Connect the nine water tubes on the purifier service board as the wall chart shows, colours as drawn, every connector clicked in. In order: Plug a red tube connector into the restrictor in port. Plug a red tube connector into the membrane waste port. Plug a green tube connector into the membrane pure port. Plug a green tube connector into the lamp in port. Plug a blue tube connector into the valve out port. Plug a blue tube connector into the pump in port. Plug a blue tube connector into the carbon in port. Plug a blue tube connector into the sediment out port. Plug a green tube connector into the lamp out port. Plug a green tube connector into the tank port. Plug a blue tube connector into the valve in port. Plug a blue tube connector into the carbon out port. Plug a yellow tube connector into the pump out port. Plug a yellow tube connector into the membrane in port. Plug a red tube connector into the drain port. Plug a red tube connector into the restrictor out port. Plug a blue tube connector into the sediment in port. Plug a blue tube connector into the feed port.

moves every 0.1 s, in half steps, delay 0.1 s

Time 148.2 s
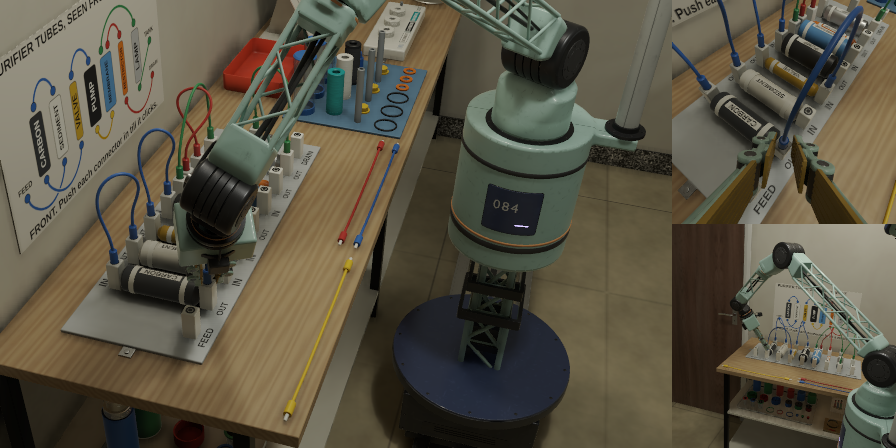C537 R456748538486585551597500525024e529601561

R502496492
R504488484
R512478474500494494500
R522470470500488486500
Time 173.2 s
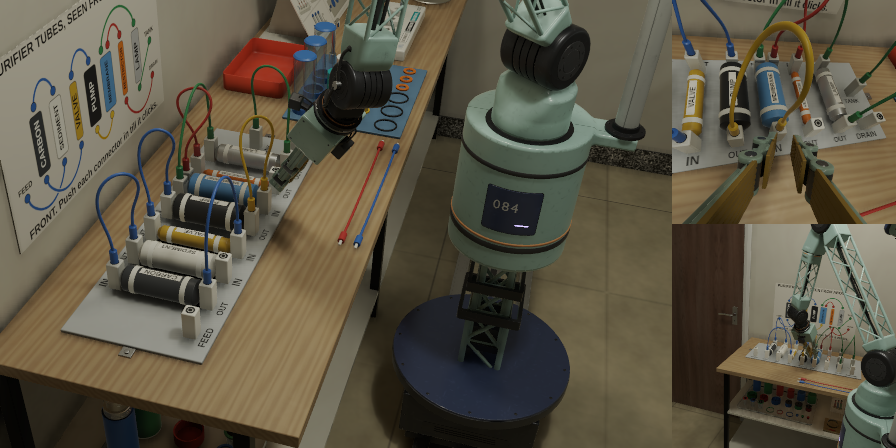C537 R488744612461583540551483584024e545560600

R542514509539466465500
R542514509539466463500
R542510511539466459500
R540508509537468455500
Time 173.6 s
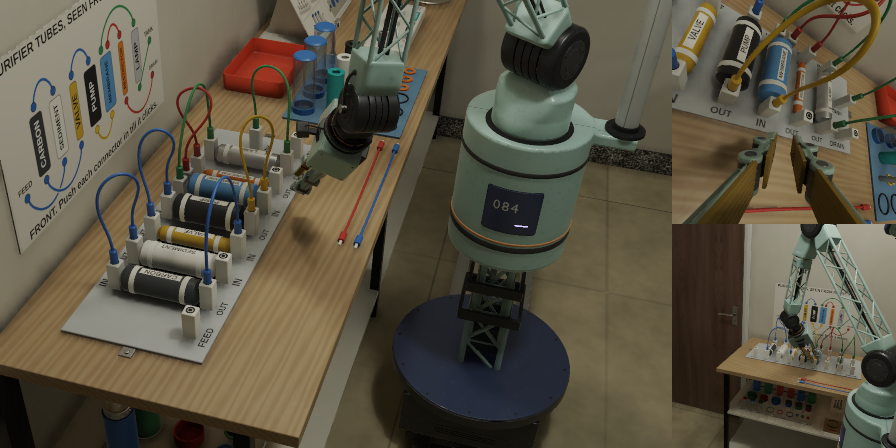C537 R497747614469578554519449584024e545566590

R538508507535470451500
R538506505531472450500
R536504505529474450500
R534504505527474448500
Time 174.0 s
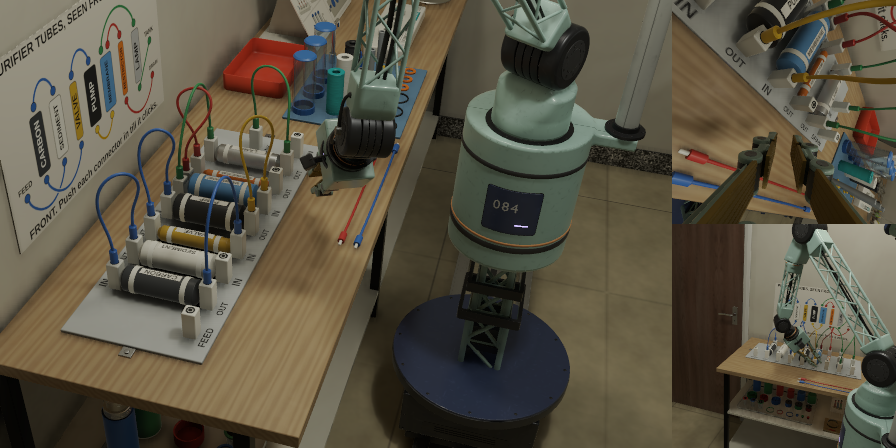C537 R506748616481572567478430568024e543572581

R532504504523476446500
R532504504521478444500
R530504502517480442500
R528506500515480440500
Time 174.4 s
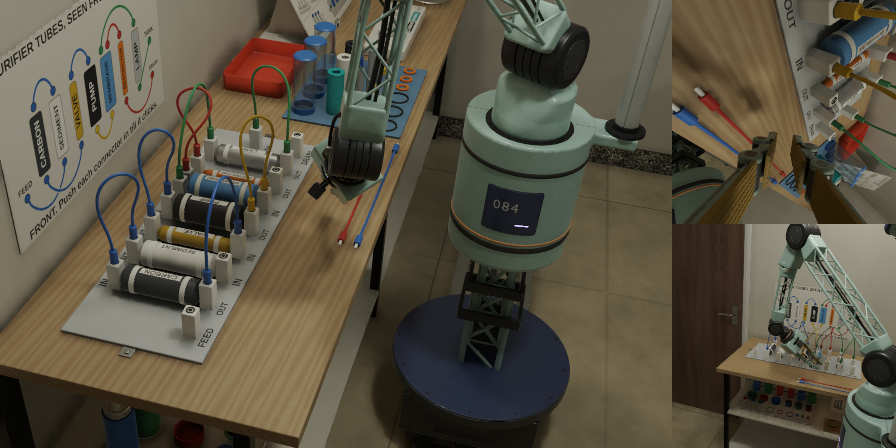C537 R513748616494565576438438548024e540579575

R528506502513482440500
R526510500511482438500
R522514500507484438500
R518520500503488442500
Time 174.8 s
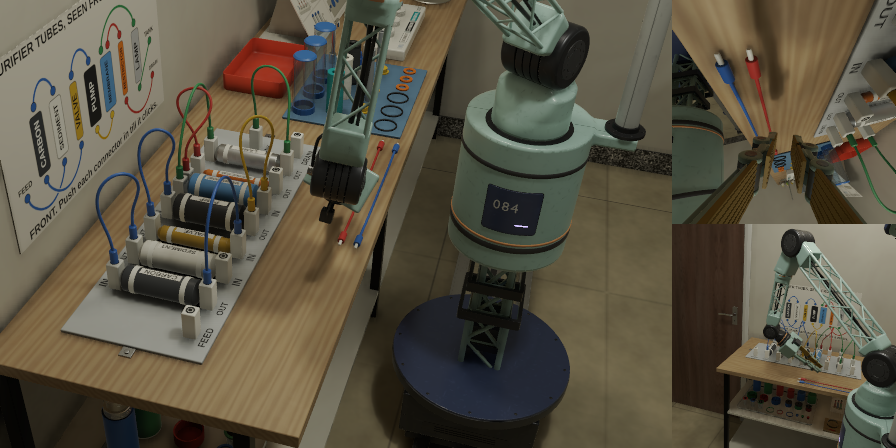C537 R519750616510556582410470532024e534587571

R514522500501492452500
R510520500502494468500
R504512500500496484500
R502506502500500494500
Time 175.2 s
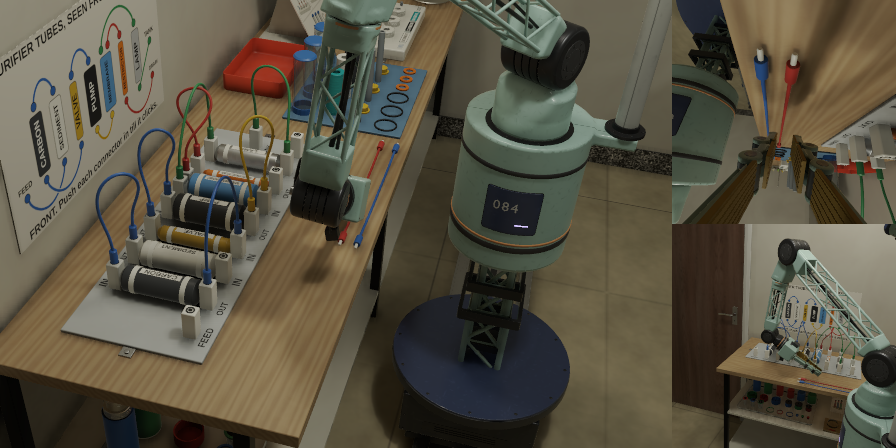C537 R522754616521550584403499525024e527597567

hold
hold
hold
B497500500
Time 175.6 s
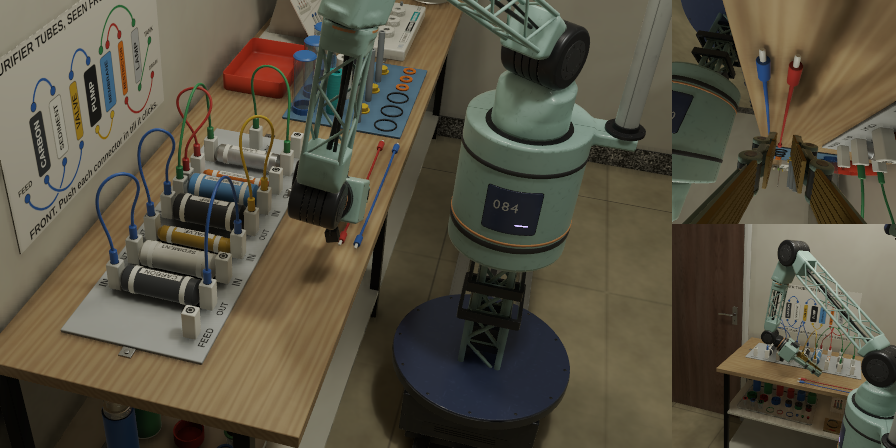C537 R522754616522550584403500526024e525598567

B490500500
B480500500
B469500500
B458500500
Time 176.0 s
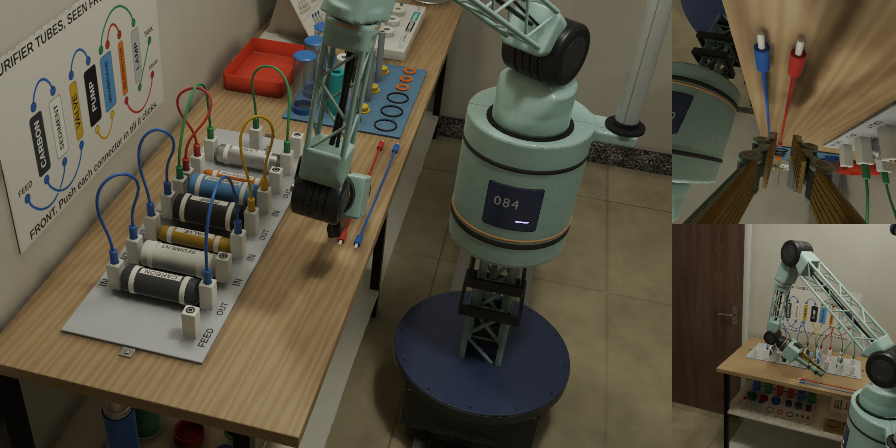C537 R523754621522550584403500526024e527598571

B450500500
B445499500
B441499500
B438500500
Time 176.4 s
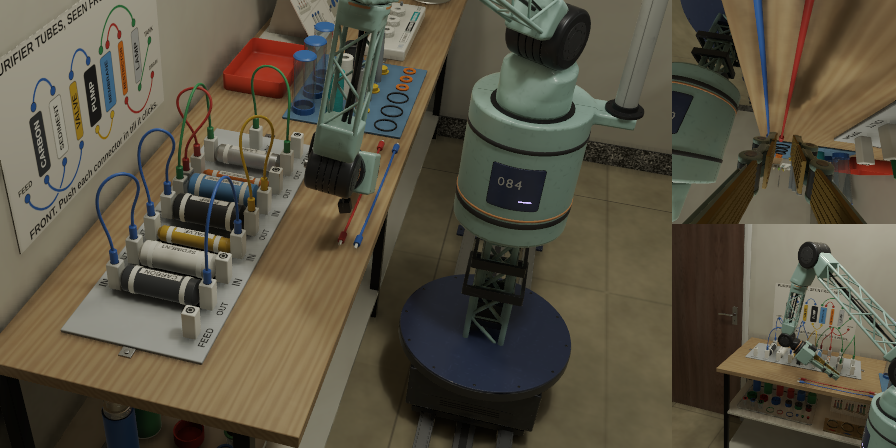C537 R529754643522550584403500526024e532598591

B438500500
B441500500
B445500500
B450500500
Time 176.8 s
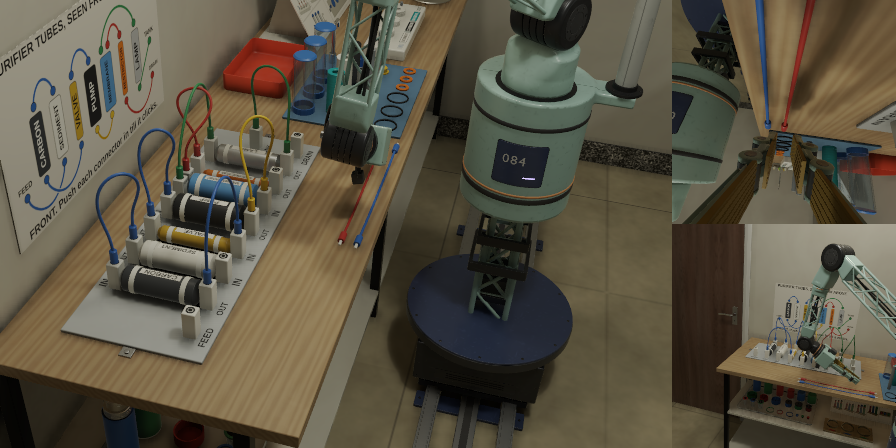C537 R536754669522550584403500526024e539598617

B457500500
B466499500
B476499500
B487501499
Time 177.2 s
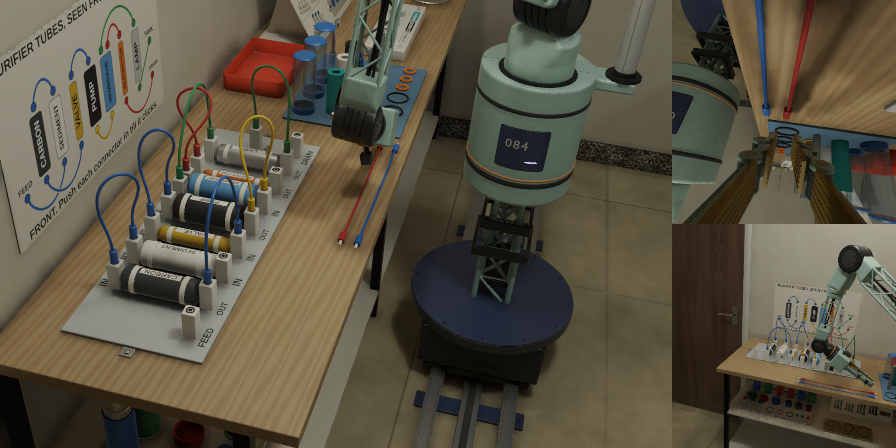C537 R541754686522550584403500526024e544598636

hold
hold
hold
hold
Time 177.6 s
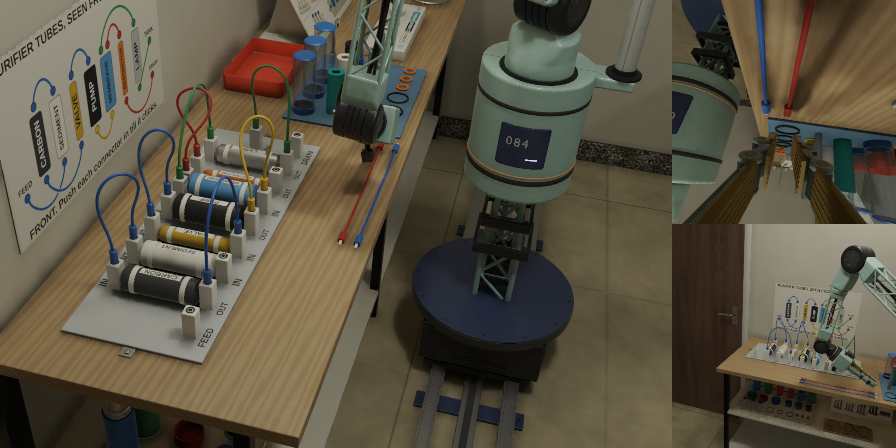C537 R541754688522550584403500526024e545598639

hold
R500516500
R500532500
R498548500
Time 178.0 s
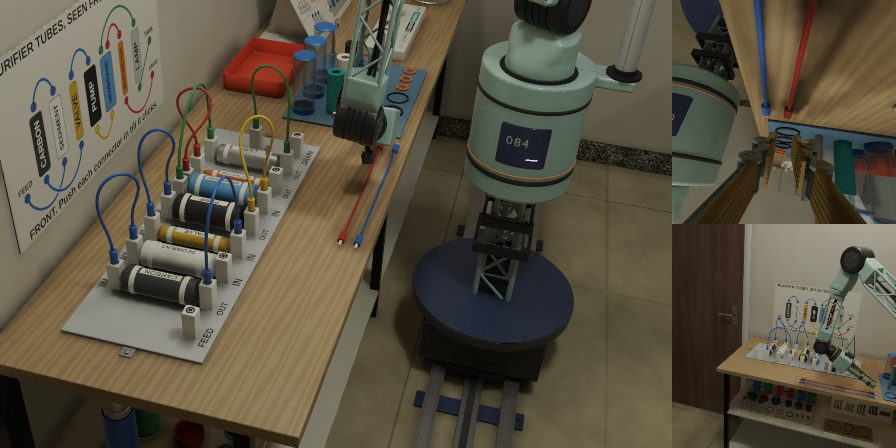C537 R541757688522550584403500526024e545599639

R500552500
R500542500
R502524502
hold
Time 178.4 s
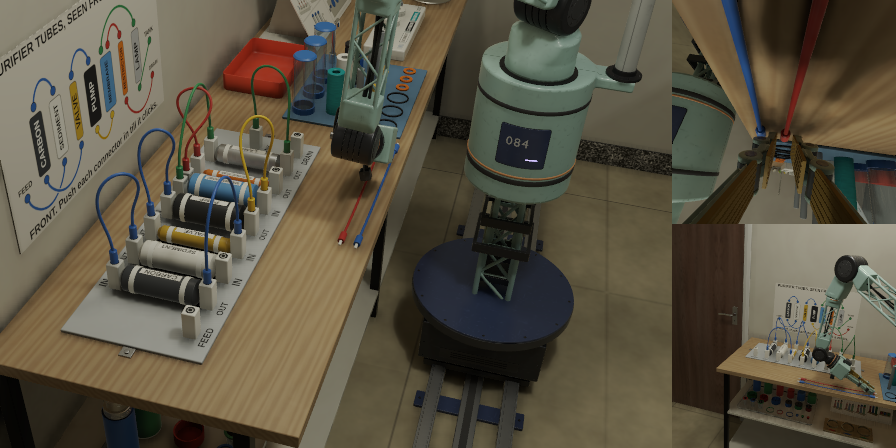C537 R541766688523549584403500526024e540609635

R500502500
hold
hold
hold
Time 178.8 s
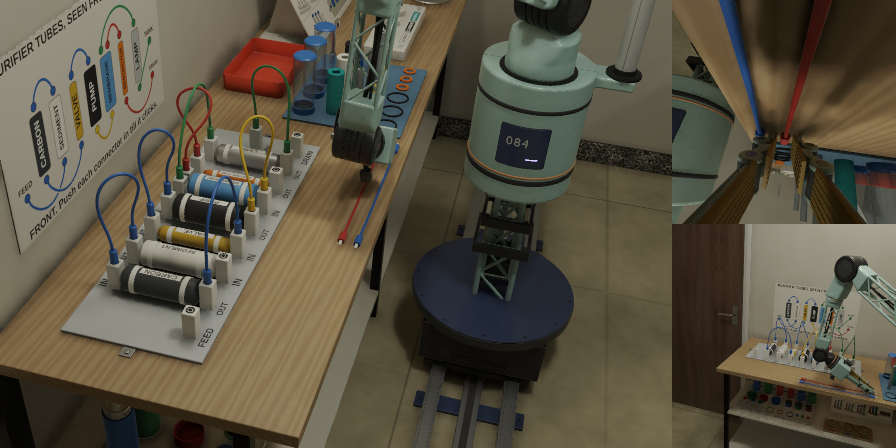C537 R541767688522550584403500526024e540609634

R500500500500500500490
R500500500500500500476
hold
hold
R500498500
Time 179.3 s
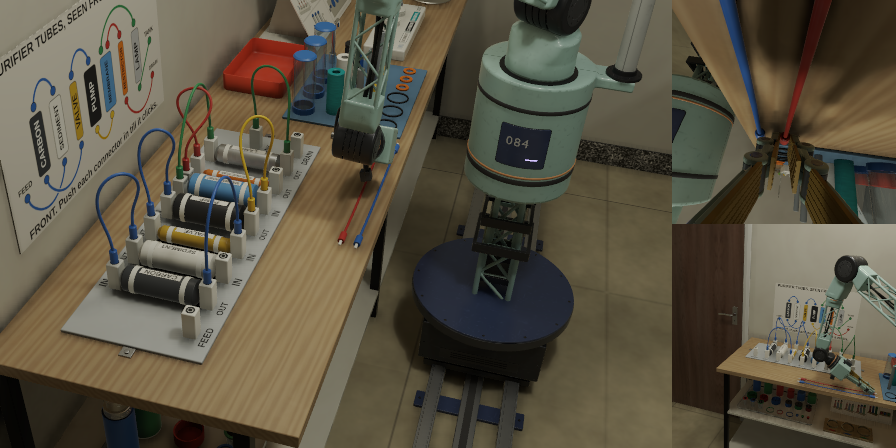C537 R541767688522550584403500526014e540609634

R500490500
R500480500
R500464500
R500448500
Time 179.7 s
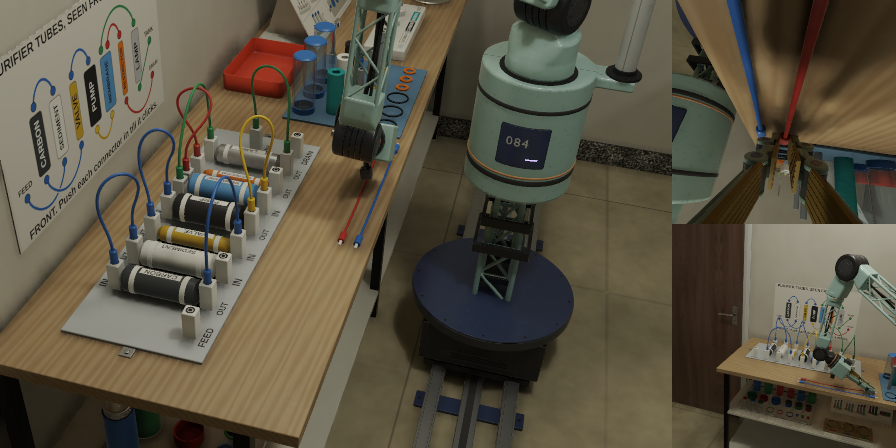C537 R541765688522550584403500526013e541607635

R500442500
R500444500
R500458500
R500474500
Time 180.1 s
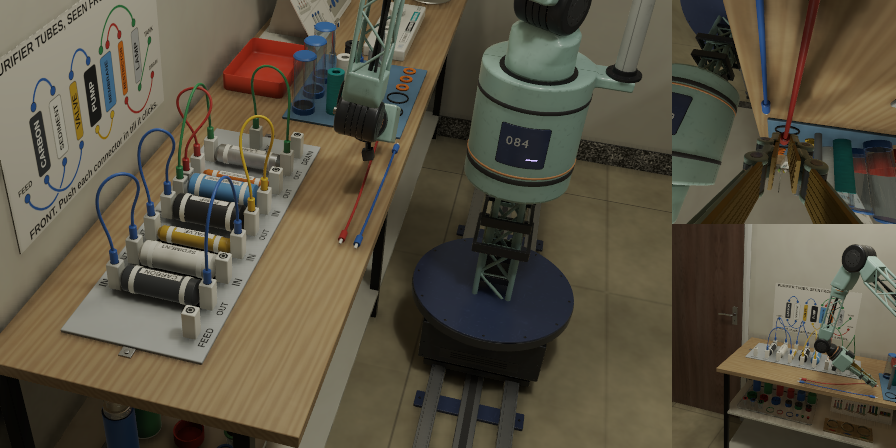C537 R541753688522551583403500525013e546596640

R498490500
R500498500
hold
hold
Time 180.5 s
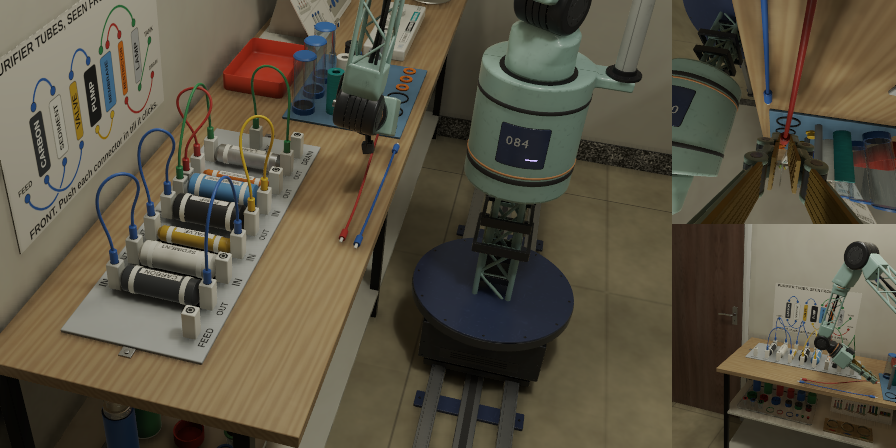C537 R541749688522550583403500526013e547594641

R490494498492498502500
R478488498480498504500
R466480497466500507500
R456474495458498509500
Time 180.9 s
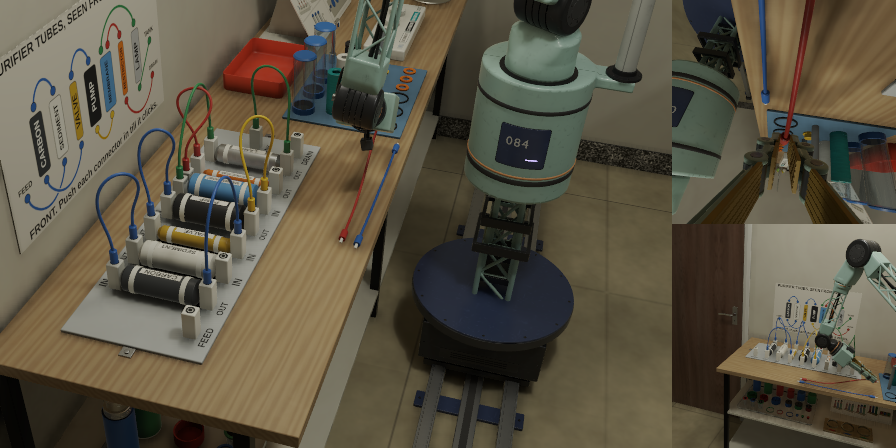C537 R539748688521555581403500525013e548590645

R450472493452498511500
R448474493448498513500
R444476493446498513500
R442476491442498513500
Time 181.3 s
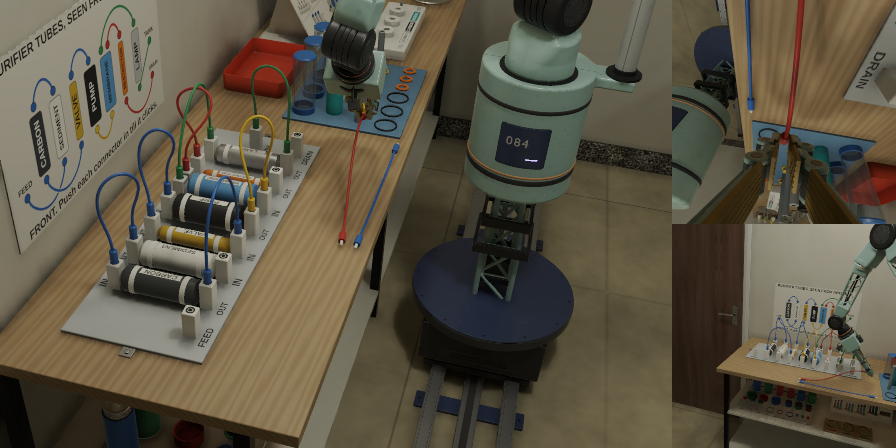C537 R529743686516580558403502523013e555569667

R438478491440498515500
R444482495442498515500
R450486495448498513500
R458490497456498511500
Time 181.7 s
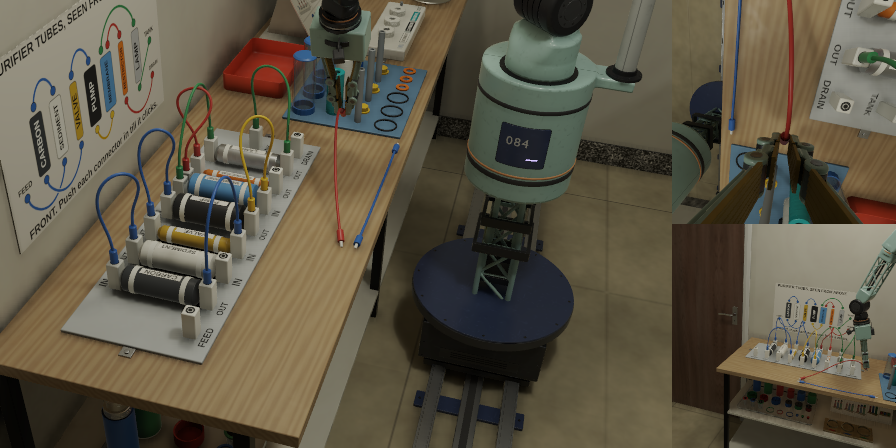C537 R516739684507597522402503521013e562554693

R462494495462498509500
R468498496468498508500
R470498496472498508500
R474500498472500506500
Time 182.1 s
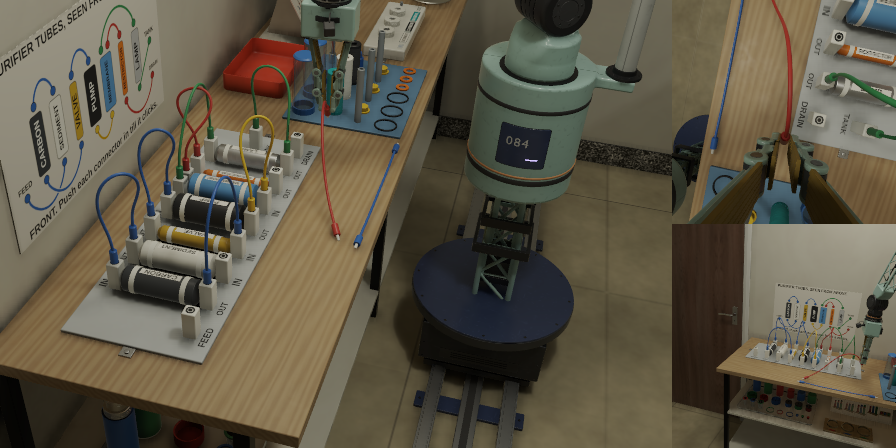C537 R508737683501600494402502518013e563550707

R476502498474500504500
R476504496474500504500
R476504494474498506500
R474508496472498506500
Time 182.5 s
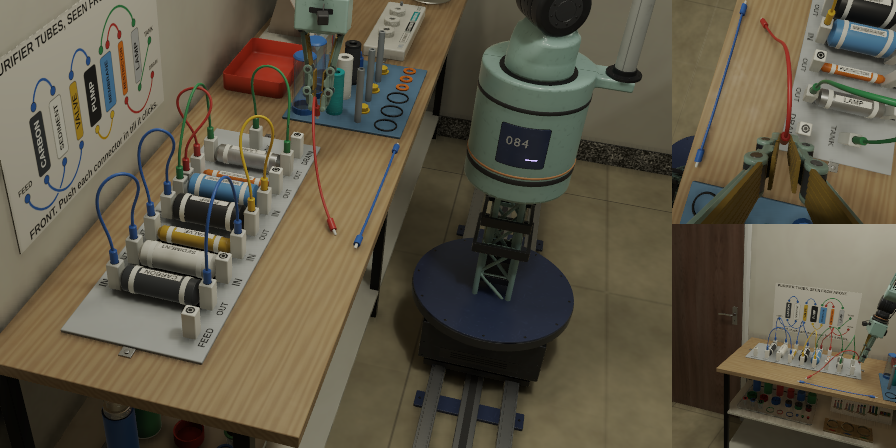C537 R502737683497597476402501518013e559551715

R472510494470500506500
R468516492472500506500
R468520490478500504500
R476520490484500504500
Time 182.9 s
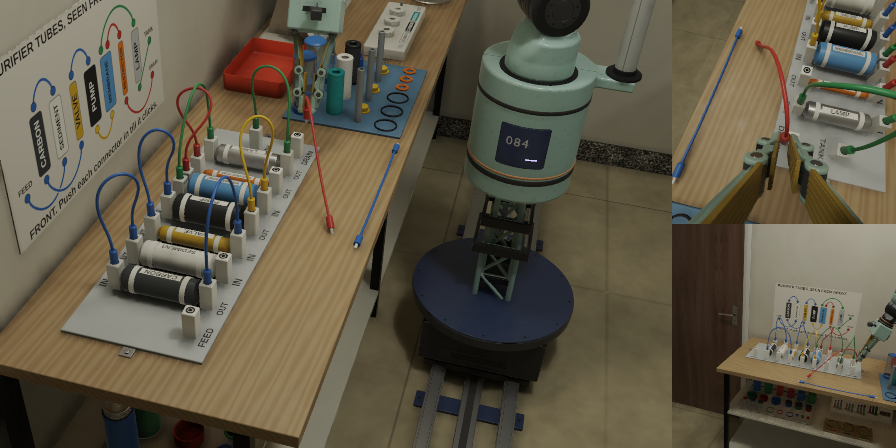C537 R497739682494592461401500517013e551555723

R486516494
R494510496
hold
hold
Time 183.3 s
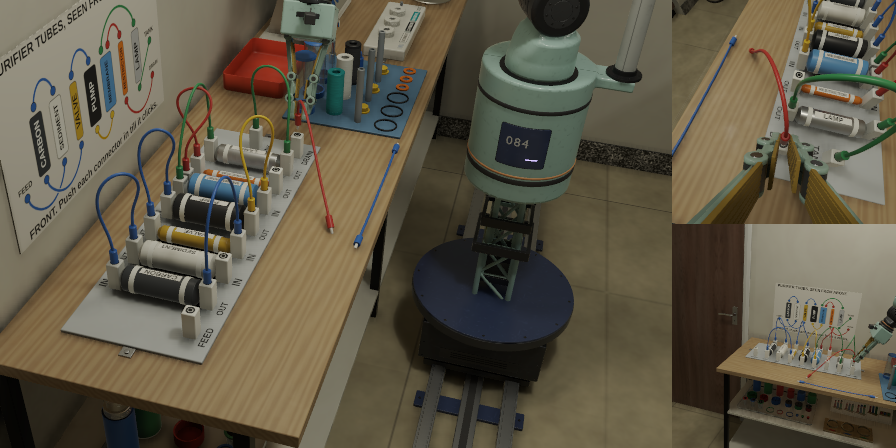C537 R492743681492588452401499516013e544560725

hold
hold
hold
hold
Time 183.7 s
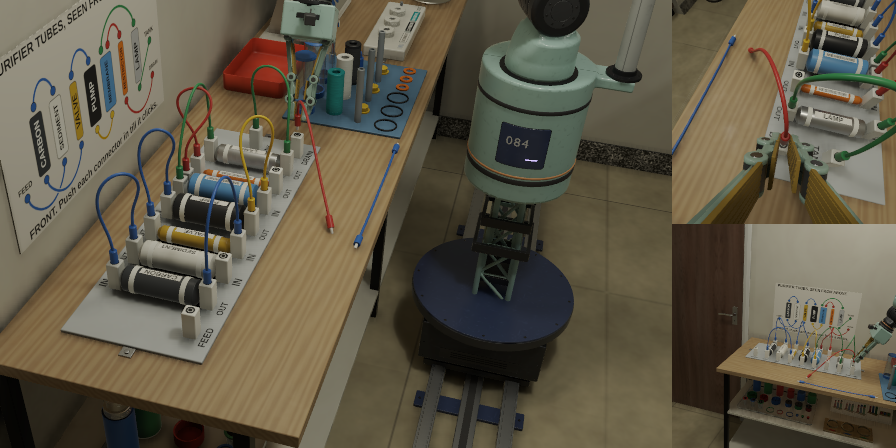C537 R492743681491588453401499516013e544560725

R500500498
hold
hold
hold
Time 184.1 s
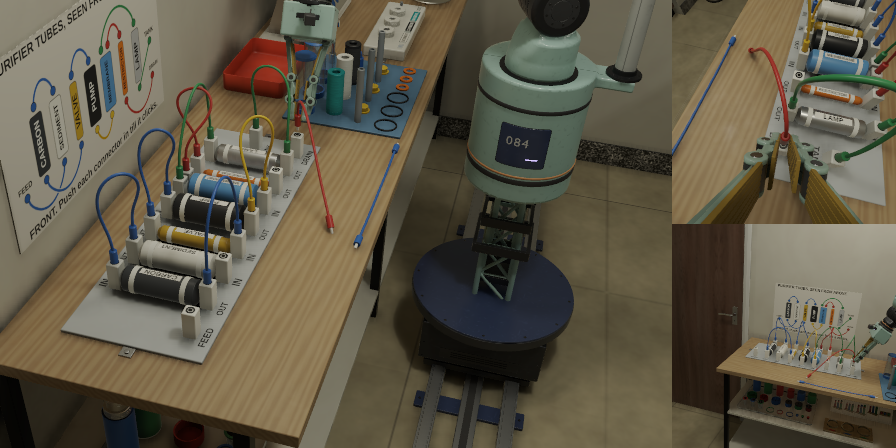C537 R492743680492588453401499516013e544560724

hold
hold
hold
hold
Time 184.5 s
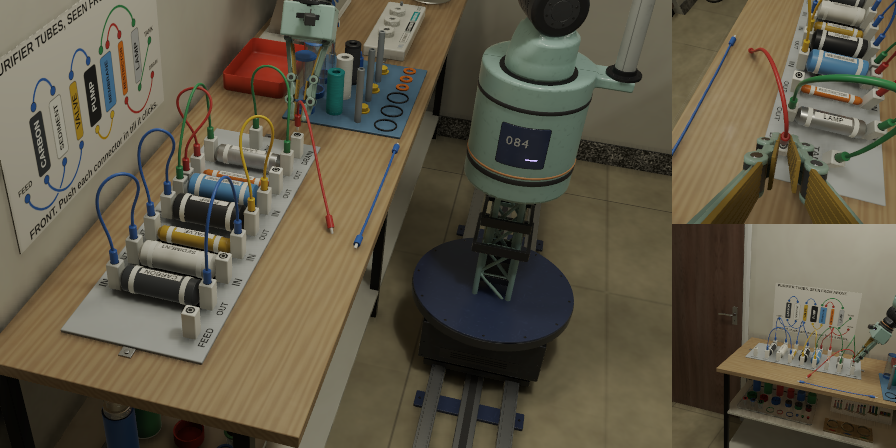C537 R492743680492588452401499516013e544560724

hold
hold
hold
R500506500498500500500
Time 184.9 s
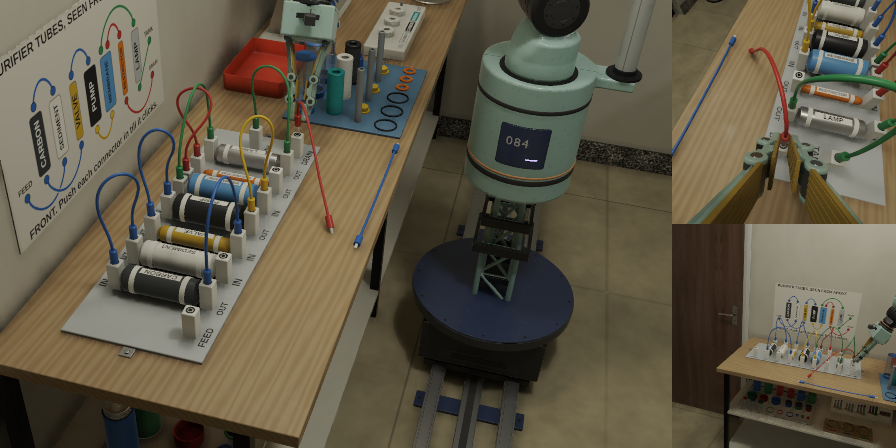C537 R492743680492588452401499516013e544560724

R498512502
R498514502
R500514500
R500516500
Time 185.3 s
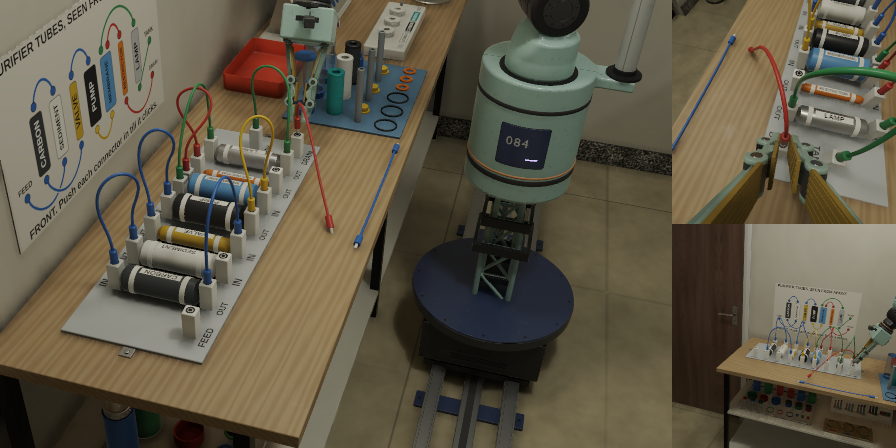C537 R492745681492587452401500516013e542561725

R500516500
R500516500
R500520500
R500522500500500500500
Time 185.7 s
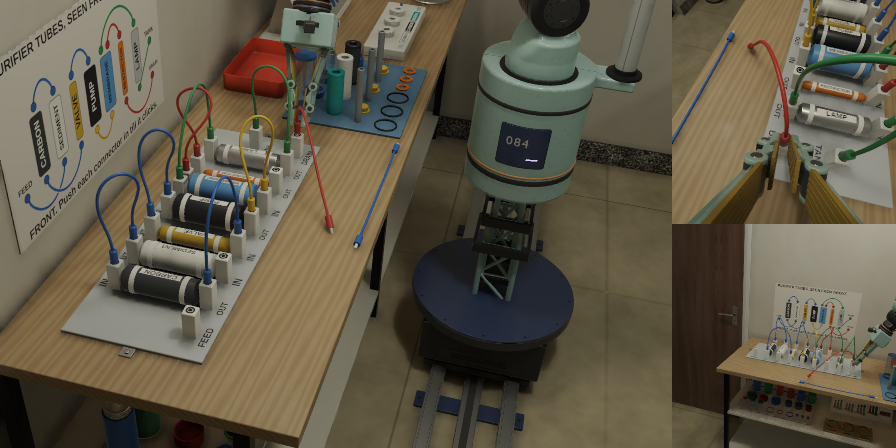C537 R492748681491587451401499517013e539564725

R500524500
hold
R500514498
R500506498
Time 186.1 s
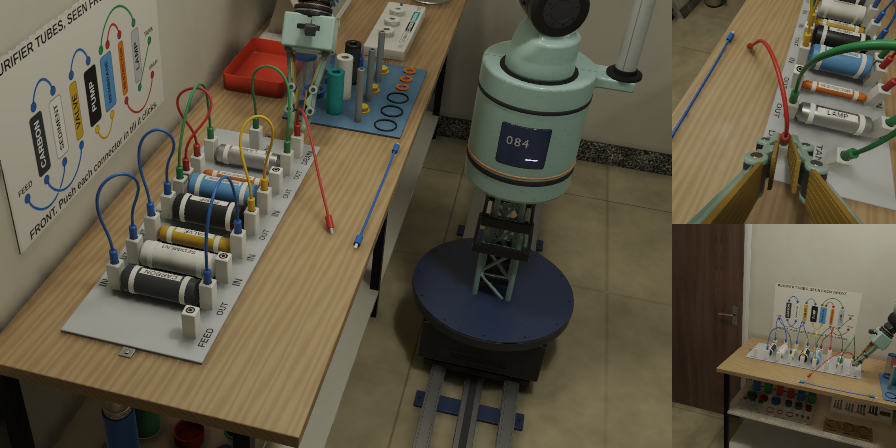C537 R492750681491586449401499517013e537565726

R500500498
R500498498
hold
hold
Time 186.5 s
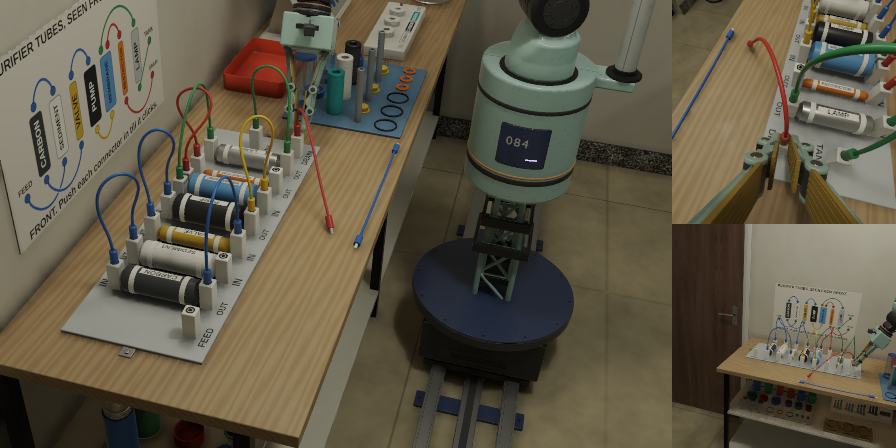C537 R492749681492587452401500516013e538564725

R500498500
R500498500500500500514
R500498500500500500510
hold
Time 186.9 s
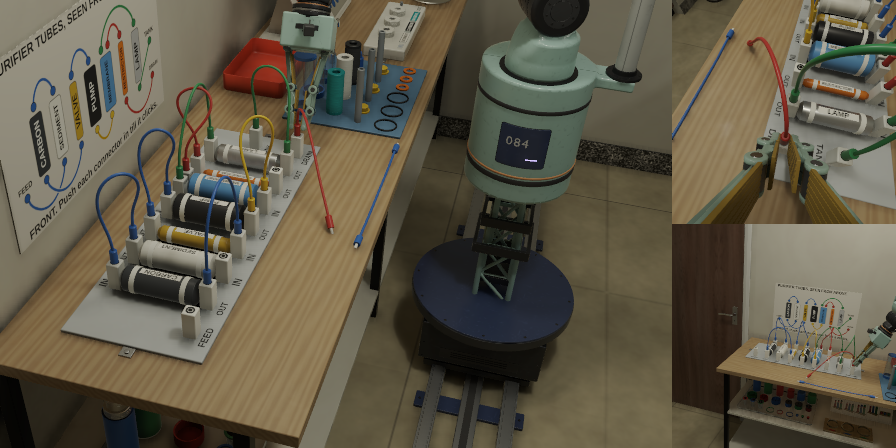C537 R492749681492587452401500516013e538564725

hold
R500498500498500502500
hold
hold
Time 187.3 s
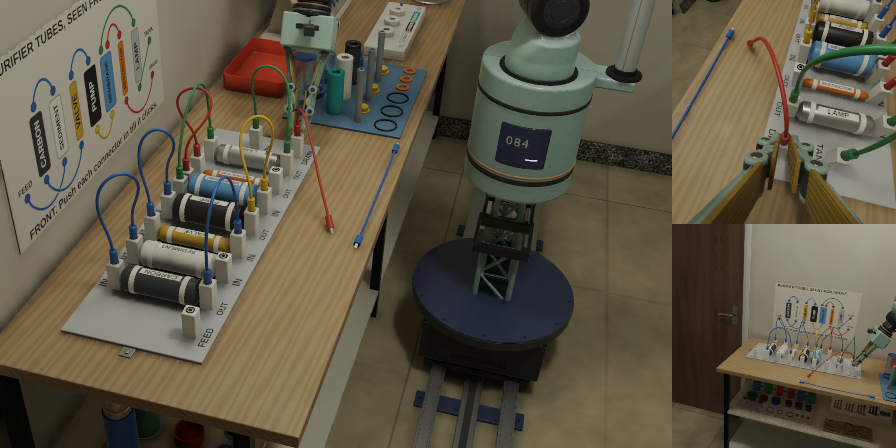C537 R492749681491587452401499516013e538564725

hold
hold
hold
R502498504
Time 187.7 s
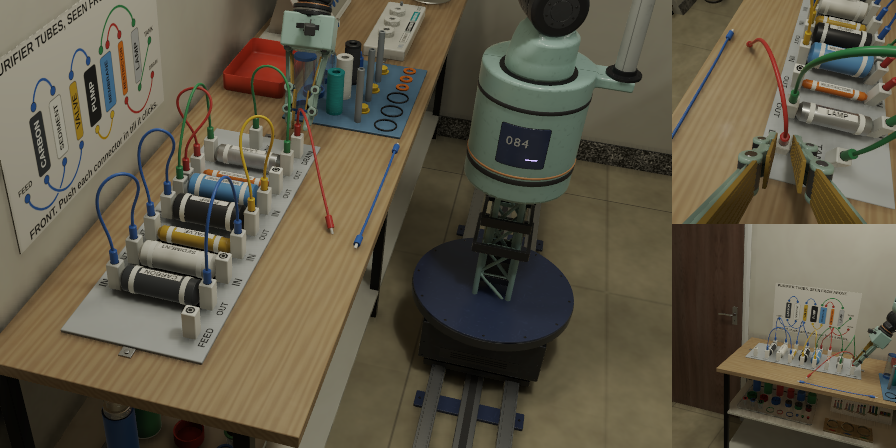C537 R492749681491587451401499517023e538564725

R502492510
R506484520500502498500
R514476528500508494500
R526476524500518486500
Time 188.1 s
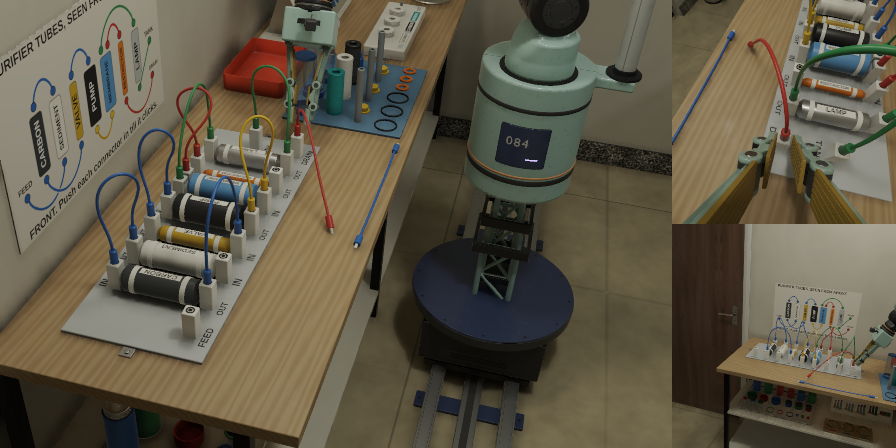C537 R493747684491587451402500518023e540563727

R538480509500530476500
R544488487502538470500
R546492471501542466500
R541496459501544466500
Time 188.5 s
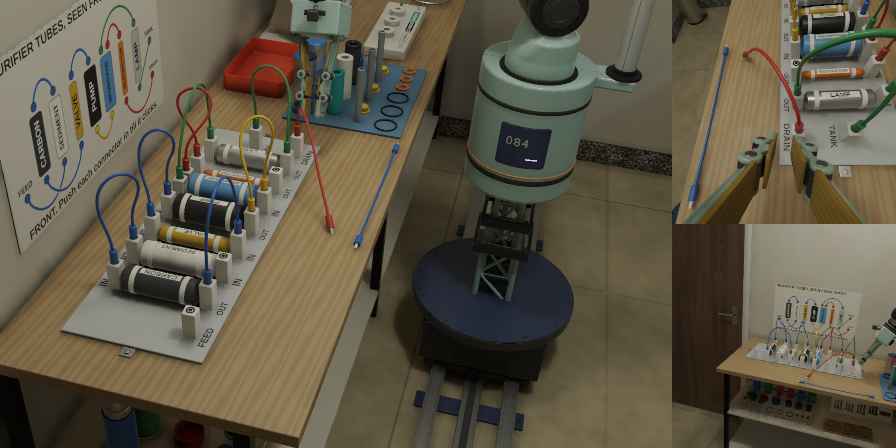C537 R501742684495588453410517541023e546558728

R535498453503546466500
R531496450504544468500
R525496448504544470500
R521496448504544472500
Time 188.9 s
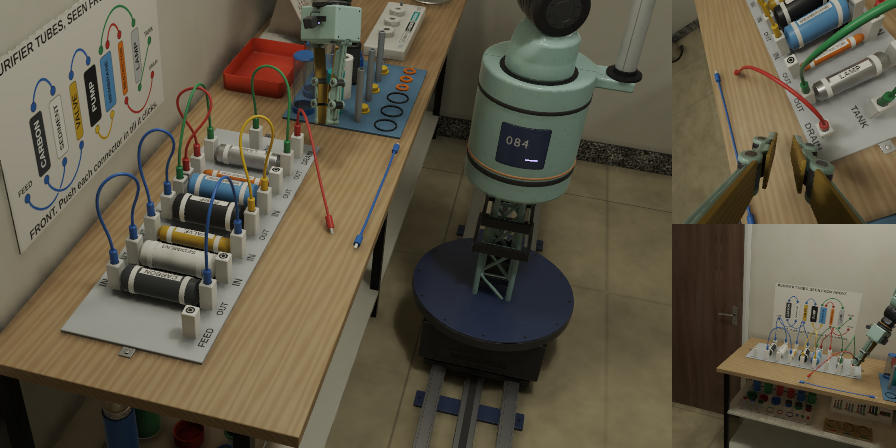C537 R509742674500590456437534569023e550556719

R517496448504542474500
R513496450506540474500
R511498448506542476500
R509496448506542478500
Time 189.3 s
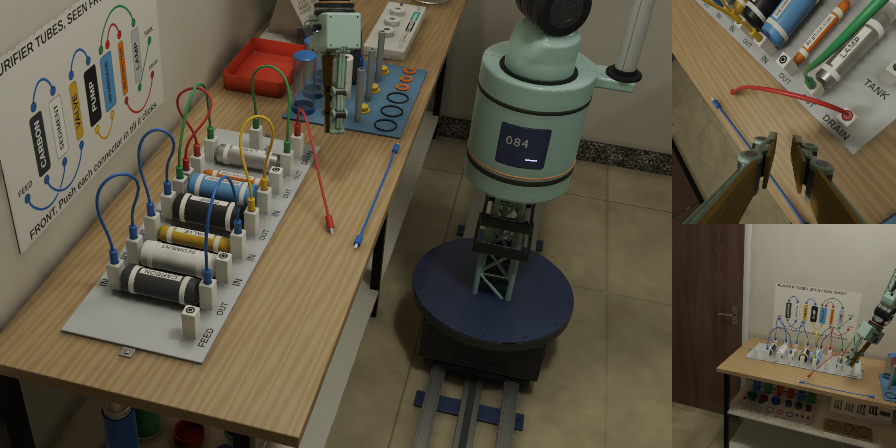C537 R512741663505592460470539587023e553555710

R507496450504540478500
R503498450504540480500
R501498448506542480500
R501496450508542482500
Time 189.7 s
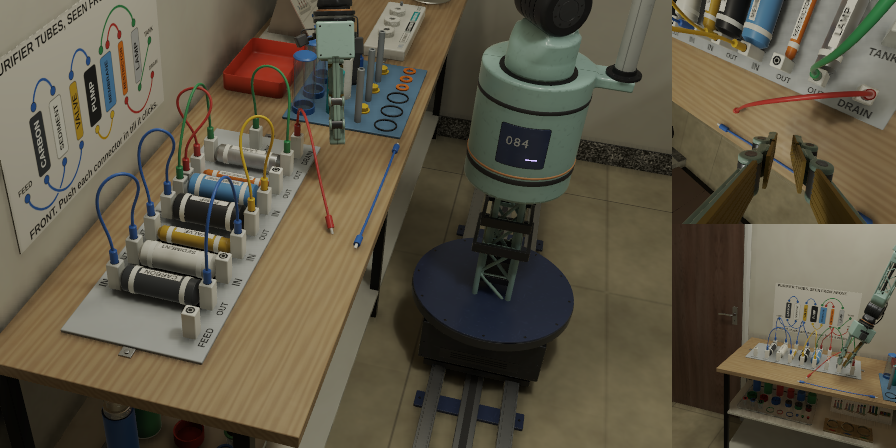C537 R514741651507593463505537593023e555556702

R499498450508540482500
R499498448506542484500
R497500448506542484500
R497500450506542484500
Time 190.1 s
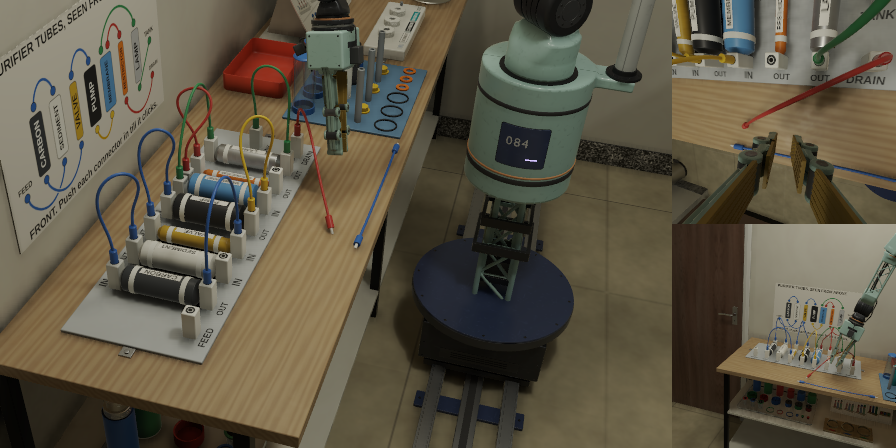C537 R514740640508594467539527588023e557557693

R493502450508544486500
R493502448508544486500
R491502446508544486500
R489506448508546488500
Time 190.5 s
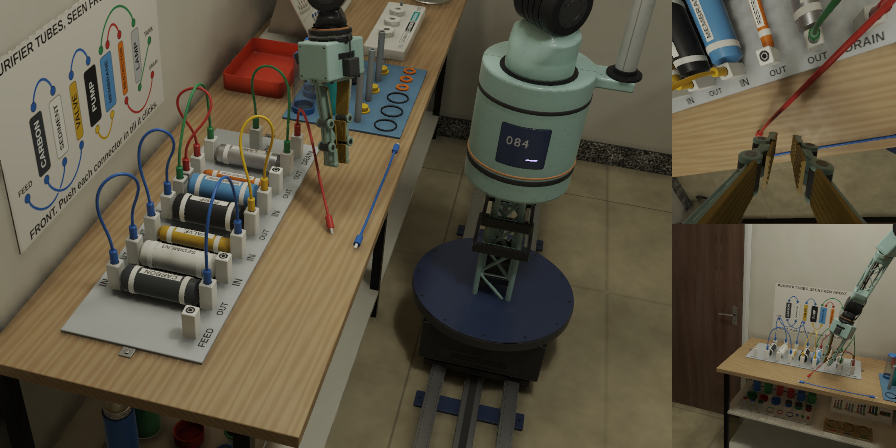C537 R513741629509595471568515572023e558559685

R489508448506548490500
R489512450506546490500
R487516450506544490500
R489516458504536492500
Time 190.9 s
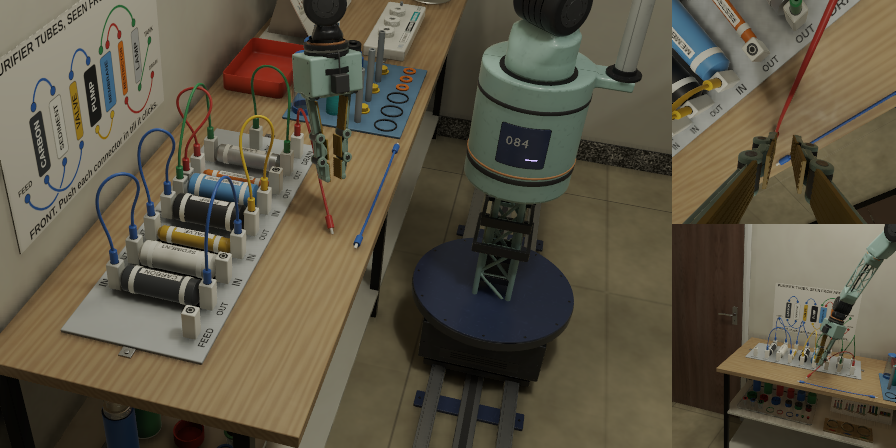C537 R510743618509596474589504545023e557563677

R494516472502522496500
R496512484500512500500
hold
hold
